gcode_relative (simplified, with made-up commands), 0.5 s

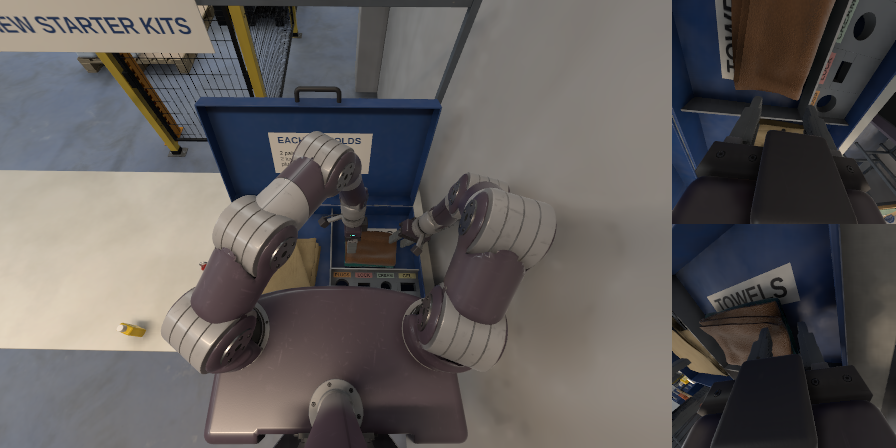R 406 -225 859, 6 39 -92, -16 -90 -39, 38. L 375 -52 930, -14 -1 -99, -99 -1 14, 60. Base. Head 0 62. Camera 7 -2 1749, 47 0 -88, 0 -100 0

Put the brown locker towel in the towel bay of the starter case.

T1 G91 G1 X-1.5 Y-0.4 Z-15.0
